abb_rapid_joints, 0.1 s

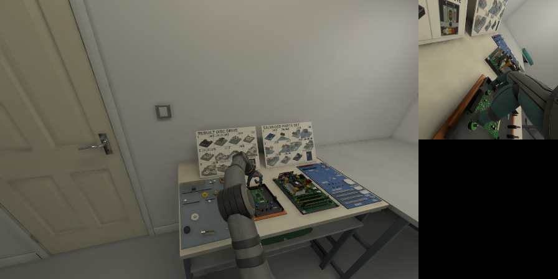R joints -11 51 -42 67 -6 63 73, 554 -217 44, -8 0 -100, 2 -100 0, 41, tips 13 2 104, 12 76 106, 5 37 62. Torso joints 427. Base. Camera 30 142 629, 87 -16 -46, -18 -98 0
MoveAbsJ [-11.1,50.9,-41.9,67.0,-5.7,62.8,73.3], vmax, fine, tool0;
g_MoveTo 41.2;
Set_thumb [13.0,2.5,104.4];
Set_index [12.5,75.8,105.5];
Set_middle [5.1,36.7,61.9];
Set_torso [427.2];
Set_base [0.0,0.0,0.0];

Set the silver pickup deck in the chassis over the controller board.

MoveAbsJ [-11.1,49.8,-42.1,66.4,-6.0,64.3,72.7], vmax, fine, tool0;
g_MoveTo 41.0;
Set_thumb [12.5,2.1,104.3];
Set_index [12.4,75.6,105.5];
Set_middle [5.1,36.7,61.2];
Set_base [0.0,-0.2,0.0];
